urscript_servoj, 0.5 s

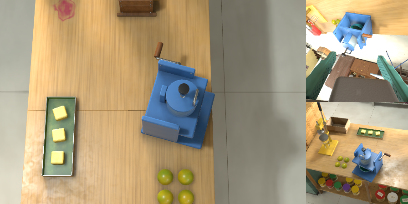R joints -83 -44 120 -17 62 136, 30 264 470, 9 77 -63, -91 -19 -36, 80. Camera 487 1089 1954, -19 -20 -96, -71 71 -1
servoj([-1.4567, -0.7703, 2.0948, -0.2926, 1.0870, 2.3665])
rq_move(0)

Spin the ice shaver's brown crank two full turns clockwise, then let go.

servoj([-1.2035, -0.6310, 2.0978, -0.0192, 1.0444, 1.9250])
rq_move(29)
